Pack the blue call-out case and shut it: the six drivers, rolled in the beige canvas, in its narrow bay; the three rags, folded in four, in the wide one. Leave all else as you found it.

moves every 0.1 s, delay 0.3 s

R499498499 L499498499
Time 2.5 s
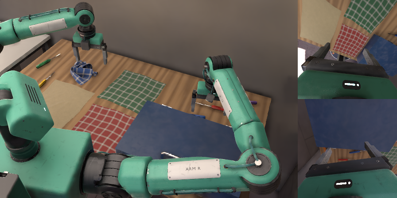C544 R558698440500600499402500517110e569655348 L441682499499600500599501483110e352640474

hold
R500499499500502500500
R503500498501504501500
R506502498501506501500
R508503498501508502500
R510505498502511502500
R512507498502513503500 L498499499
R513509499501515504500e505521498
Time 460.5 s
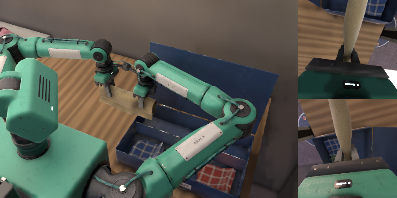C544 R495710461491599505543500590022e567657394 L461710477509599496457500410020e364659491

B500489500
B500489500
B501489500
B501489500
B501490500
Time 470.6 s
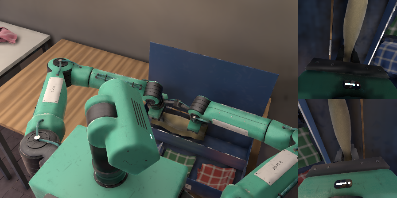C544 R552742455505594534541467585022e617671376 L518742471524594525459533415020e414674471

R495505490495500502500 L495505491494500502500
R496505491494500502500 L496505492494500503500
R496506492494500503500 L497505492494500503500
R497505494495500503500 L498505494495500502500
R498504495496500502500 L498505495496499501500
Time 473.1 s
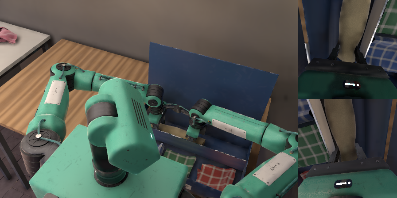C544 R549752448495599514543490590052e616676377 L514751464514599505457510410053e415680471

R500499502500500499500 L501499502
hold
hold
hold
hold
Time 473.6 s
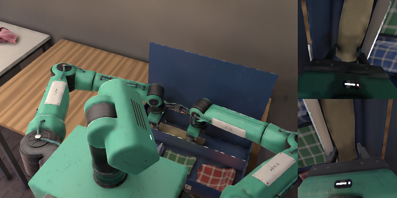C544 R549752450495599514543489590062e616677378 L515752465514599505457511410062e416680471

R500492499 L500492499
R500485499 L500486499
R500478498 L499478499
R499473498 L499472498e501487501
R499468498 L499467497e501484501
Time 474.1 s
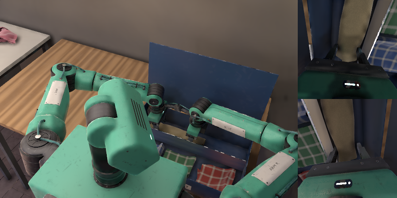C544 R549751450495599514543489590062e616676378 L515751466514599505457511410062e416680471

R499466496 L499466497e499484501
R498466495e501486498 L498467496
R497467494e501483498 L497467493
R496466493 L497466492
R496468492 L497467492
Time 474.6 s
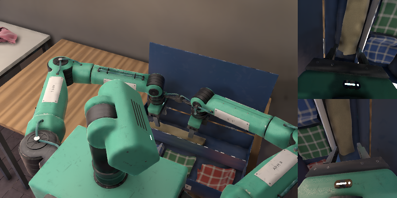C544 R549737449495599514543489590062e617669377 L515736465514599506457511410062e415672471

R497470492 L496469492
R497471493 L497471493
R497477494 L498477495
R498483496 L498483496
R499491497 L499491497
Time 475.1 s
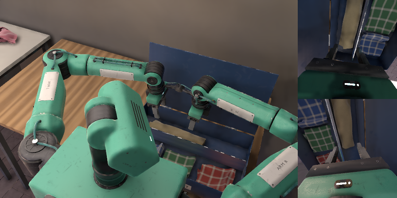C544 R547720446495599514543489590062e617660375 L513719462514599506457511410062e413663471

hold
hold
hold
R500491500500500500497 L495497498
R500483500500500499492 L490496497499500501500
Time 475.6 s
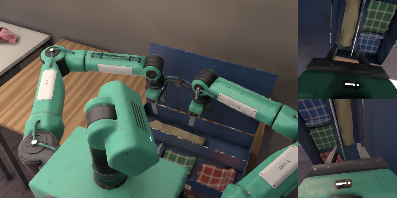C544 R547712444495599514543489590062e617657374 L513712460514599506457511410062e413660471

R499475501499500498500 L484495496499500502500
R499469501499501497492 L480494495499500503500
R500462502498501496500 L475493494499500504500
R501456502498501496493 L472493492498500504500
R500453503498500496500e488474505 L470492493498500504500e480495495
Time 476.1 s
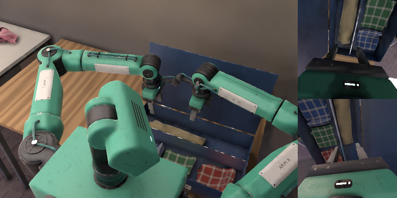C544 R547705445497599513543489590047e616654375 L508711459512599505457509410062e410660470

R501453503499500496496e487474505 L470492493498500504500
R502453506e488478504 L470492493498500504500
R504455508501500499496e489481503 L471493493498500504500
R504455510501500499500 L471494495499500504500
R504455510501500499496 L471495497
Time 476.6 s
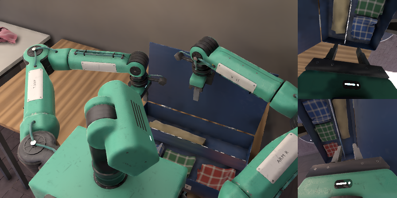C544 R547681447504599510543489590035e611640377 L492708456504600501457503410062e399657468

R504455510 L470495498
R505458512501500499497e483473500 L470496499
R508467519499500500500e481476503 L470497499
R512477526497500502500e478486512 L471497499
R516488534494500503500e475497521 L471497500
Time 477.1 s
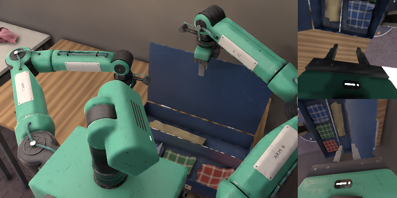C544 R550657454505599511543488590024e604629378 L476705455501600500457501410062e385657463

R518494537493501503500e470500525 L471497501
R516502536493501503500e468505528 L471496500
R514508532494500503497 L471496499
R511517522495500502500 L475496499
R508523512497500501500 L480497499
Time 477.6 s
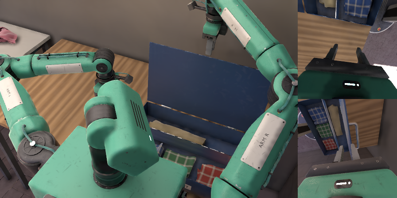C544 R558649471501600502544498590024e591621385 L460705456500600500457500410062e369659455

R505521505 L485497498
R503516501500500500500 L489497498
R501508499
L498498499
hold
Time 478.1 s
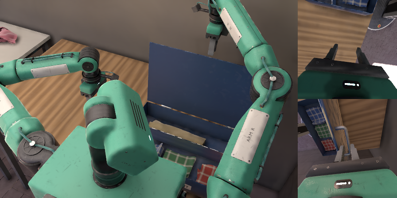C544 R562659480498600495543506590021e583628395 L448704456500600500457500410062e357662446

hold
hold
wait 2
R502498497 L502498498
hold
hold
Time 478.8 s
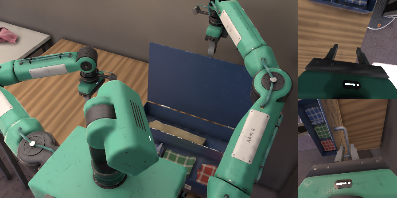C544 R562660480498600495543506590021e584629395 L447704457500600500457500410062e356662445

hold
hold
R500504498
R500509498
R501514498
R501516498
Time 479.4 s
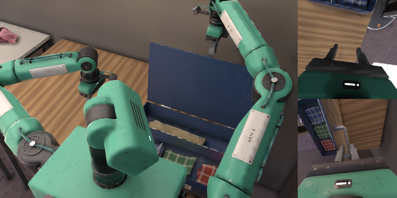C544 R562660480498600495543506590021e584629395 L447703456500600500457500410062e356662446

R502518497
R501518498501500500500
R500515498
R500510498
R501505498
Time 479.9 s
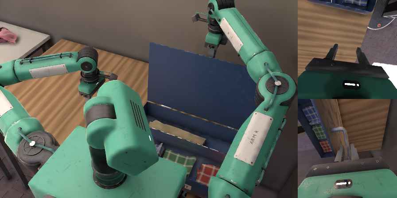C544 R562669480498600495543506590021e588632394 L447704456500600500457500410062e356662446

hold
hold
R500498498
hold
hold
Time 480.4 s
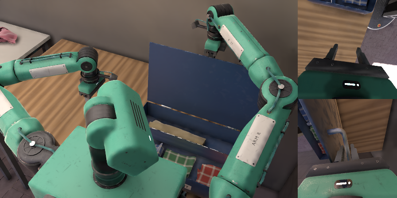C544 R562674480498600495543505590021e590635394 L447704456500600500457500410062e356662446

R500498498500500500479
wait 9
R499498495
R497497490
R495496485501499500500
R493495481
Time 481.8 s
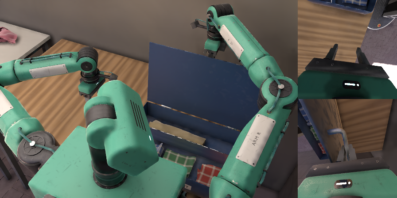C544 R562674480498600495543505590012e590635394 L447704456500600500457500410062e356662446

R491496478501500499500
R490496475
R489497473500499500500e511495488
R489498473500499500500
R489499473501499500500
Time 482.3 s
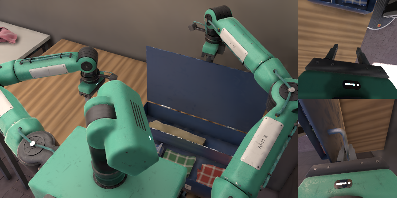C544 R559673472499600498544503590012e596633389 L447703456500600500457500410062e356662445

R489500473501499500500
R489501474501499499500
R489502474
R489504474
R489505474501499500500
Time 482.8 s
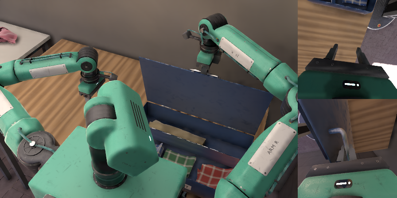C544 R552673459499600500544500590012e602631381 L447703456500600500457500410062e356662445

R489506475
R489508475501499499500
R490509476e505500494
R490510476e505500494
R490511477500500500500
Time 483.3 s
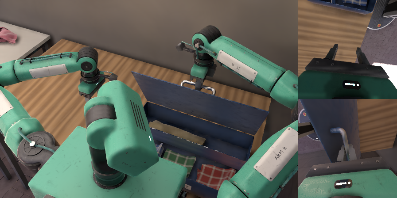C544 R546676445500600502544498590012e607631375 L447703456500600500457500410062e356662446

R491511479501499499500
R494507486
hold
hold
hold
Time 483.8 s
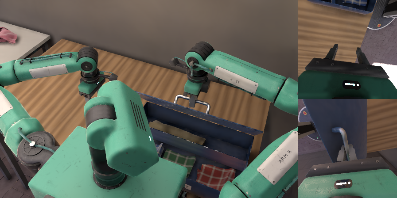C544 R540683433502600504544495590012e610630371 L447703456500600500457500410062e356662446

R496504491501500500500
R492512483
R491516479501500500500
R491517480
R492518481501500499500
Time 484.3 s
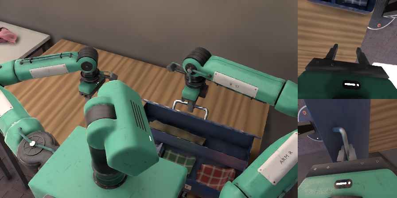C544 R539686430502600505543495590012e611631371 L447703456500600500457500410062e356662446

R492518482e501504502
R492519483501499500500e501505502
R492520484e501507503
R493521484501500500500
R493521486501500499500
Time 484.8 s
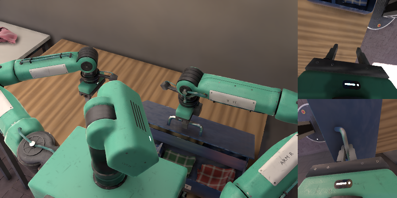C544 R534696419504600507543492590012e612633370 L447703456500600500457500410062e356662446

R494522487
R494523487501500500500
R495523489501500500500
R495523490501500500500
R496520492
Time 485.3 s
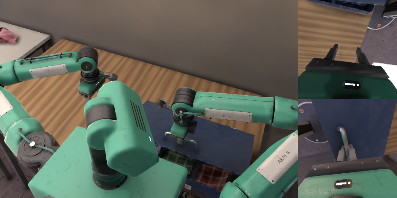C544 R530709412504599509543490590012e612637372 L447703456500600500457500410062e356662446

R497517493501500500500e497508507
R497512495
R498508496
R499503498500500500500
hold
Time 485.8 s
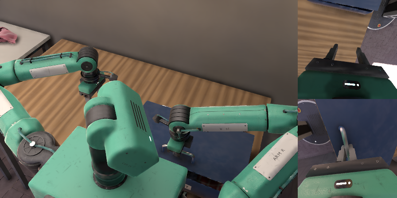C544 R528721407505599512543487589012e612642377 L447703456500600500457500410062e356662446

R499497499
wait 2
R499499498
R499502498
R500503497
R500503497
R500503497500500500500
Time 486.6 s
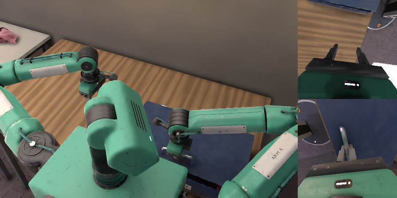C544 R528724407505599512543487589012e611643378 L447703456500600500457500410062e356662446

R500503498
R499503498
R499503498
R500503498500500500500
R500503498
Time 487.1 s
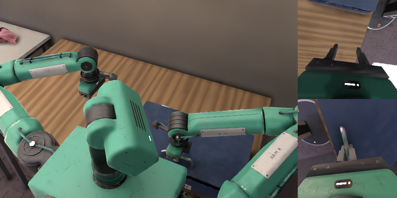C544 R528727406506599512543487589012e611645379 L447703456500600500457500410062e356662446

R500503498
R500503498
R500502498
R500502498
R500502498
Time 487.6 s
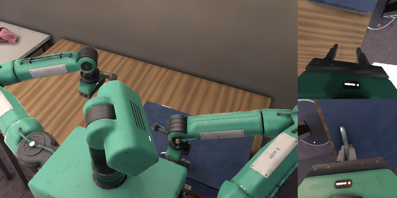C544 R527729406506599512543486589012e611647380 L447703456500600500457500410062e356662446

R500504498
R500498499
hold
hold
hold
hold
